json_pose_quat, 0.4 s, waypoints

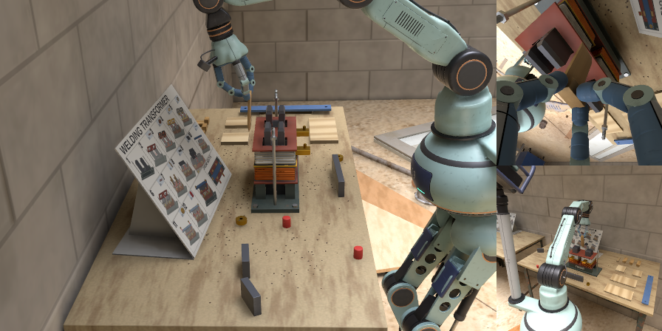R 552 26 272, -28 4 -96, 24 -96 -11, 18, tips 0 -21 147, 4 3 140, -20 13 147. Base. Camera 689 1558 802, -8 -90 -43, -99 11 -4
{"arm": {"position": [0.552, 0.026, 0.272], "rotation": [0.038, -0.981, -0.128, 0.140], "gripper": 0.018, "thumb": [0.000, -0.021, 0.147], "index": [0.004, 0.003, 0.140], "middle": [-0.020, 0.013, 0.147]}, "base": [0.000, 0.000, 0.000]}

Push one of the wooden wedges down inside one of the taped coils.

{"arm": {"position": [0.536, 0.054, 0.267], "rotation": [0.051, -0.972, -0.146, 0.176], "gripper": 0.003, "thumb": [0.000, -0.007, 0.141], "index": [0.005, 0.003, 0.140], "middle": [-0.007, -0.005, 0.138]}}
